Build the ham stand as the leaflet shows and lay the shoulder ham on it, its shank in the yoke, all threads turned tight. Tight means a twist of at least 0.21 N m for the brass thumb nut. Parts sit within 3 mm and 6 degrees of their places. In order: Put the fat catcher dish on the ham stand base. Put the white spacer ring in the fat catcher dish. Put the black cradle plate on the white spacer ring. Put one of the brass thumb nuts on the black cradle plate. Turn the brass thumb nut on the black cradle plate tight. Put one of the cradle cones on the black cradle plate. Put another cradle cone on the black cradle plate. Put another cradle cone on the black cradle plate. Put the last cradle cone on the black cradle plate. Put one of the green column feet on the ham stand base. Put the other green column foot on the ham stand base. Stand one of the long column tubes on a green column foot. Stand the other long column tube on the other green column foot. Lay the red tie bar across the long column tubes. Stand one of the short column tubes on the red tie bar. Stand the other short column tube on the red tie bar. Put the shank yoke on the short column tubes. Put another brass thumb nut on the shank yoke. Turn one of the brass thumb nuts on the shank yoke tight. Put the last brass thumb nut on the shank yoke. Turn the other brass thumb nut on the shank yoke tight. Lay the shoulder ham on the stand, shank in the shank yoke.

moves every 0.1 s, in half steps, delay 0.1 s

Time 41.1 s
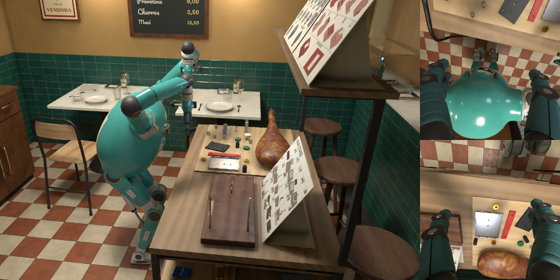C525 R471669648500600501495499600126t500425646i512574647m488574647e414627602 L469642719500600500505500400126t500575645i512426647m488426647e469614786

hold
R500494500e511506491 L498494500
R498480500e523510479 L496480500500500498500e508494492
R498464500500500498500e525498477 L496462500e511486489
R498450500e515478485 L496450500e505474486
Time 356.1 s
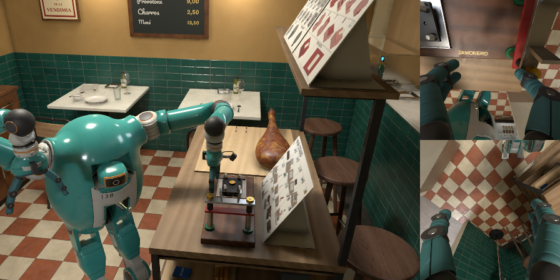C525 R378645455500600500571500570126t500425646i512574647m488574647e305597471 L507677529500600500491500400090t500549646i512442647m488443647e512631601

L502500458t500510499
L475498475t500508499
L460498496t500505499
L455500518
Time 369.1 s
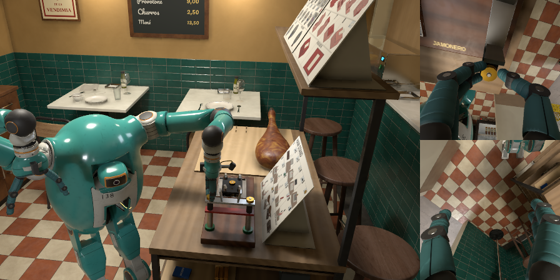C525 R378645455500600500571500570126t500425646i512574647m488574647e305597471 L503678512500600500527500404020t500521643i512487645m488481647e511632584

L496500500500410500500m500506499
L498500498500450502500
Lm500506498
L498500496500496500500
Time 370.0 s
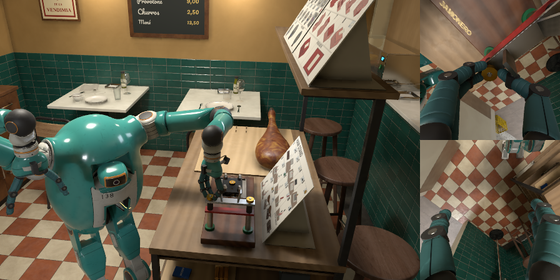C525 R378645455500600500571500570126t500425646i512574647m488574647e305597471 L502678513500600500565500424019t500521643i512487646m488482647e511631585

Lm500508498
hold
Lm500508497
Lt500498499m500509497
hold
Lm500509497
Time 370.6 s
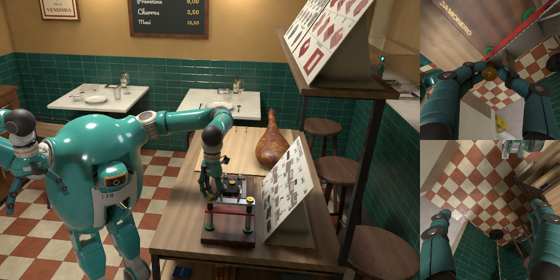C525 R378645455500600500571500570126t500425646i512574647m488574647e305597471 L502678513500600500565500424019t500521643i512487646m488483647e511631585

Lt500505502i500502500m500505498
Lt500494499i500507497m500511496
Lt500481493i500516493m500519492
Lt500472487i500523489m500526488
L498500496500508500500m500526488
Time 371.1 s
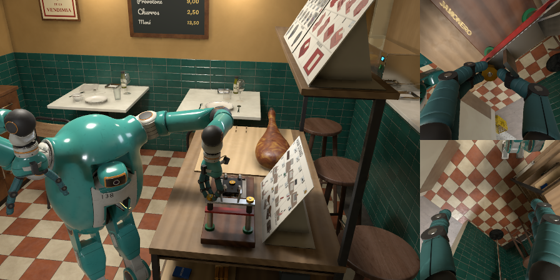C525 R378645455500600500571500570126t500425646i512574647m488574647e305597471 L502678513500600500565500424016t500519643i512489645m488483647e511631585

L498500496500546500500t500474487m500527487
L498500494498584500500m500528487
L496500494498604500500
L494498494498608500500e500502494
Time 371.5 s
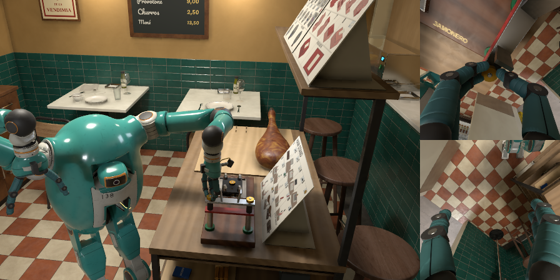C525 R378645455500600500571500570126t500425646i512574647m488574647e305597471 L503678512500600500520500402014t500519643i512491645m488484646e511632584

L494500494500610500500
L494500496500602500500
L494498498498566500500
L494498498
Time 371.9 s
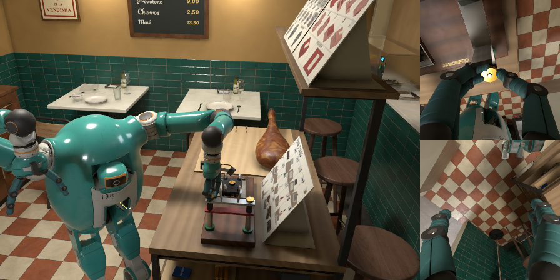C525 R378645455500600500571500570126t500425646i512574647m488574647e305597471 L503678512500600500455500411014t500519643i512491645m488484646e511633583

L494498498500506500500
hold
hold
Lt500480491i500515493m500522491
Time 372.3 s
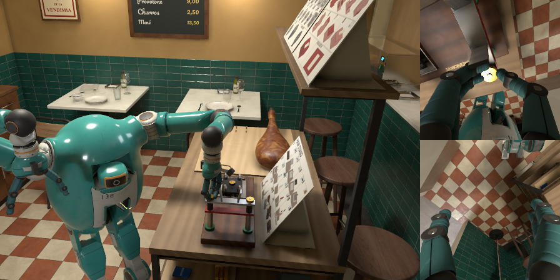C525 R378645455500600500571500570126t500425646i512574647m488574647e305597471 L503678512501600500454501411015t500519643i512490645m488483647e511633583

Lt500493498i500505498m500508498
Lt500501500i500499500m500499500
L494500500t500502500i500498500m500498500
Lt500503499i500498499m500497499
L496500500t500504500i500498499m500497499
Li500498499
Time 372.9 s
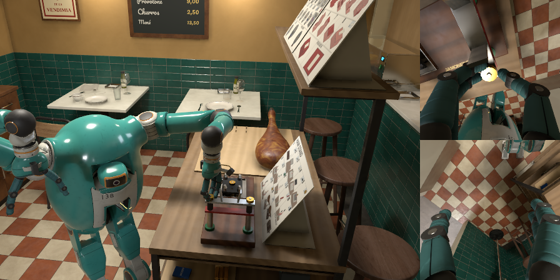C525 R378646455500600500572500570126t500425646i512574647m488574647e305597471 L502678511501600500453500412022t500522643i512486645m488479647e511633583

Lt500500501i500498500m500498500
L498500502500494502500t500497500m500499500
L498500502500458502500
L498500502500416500500
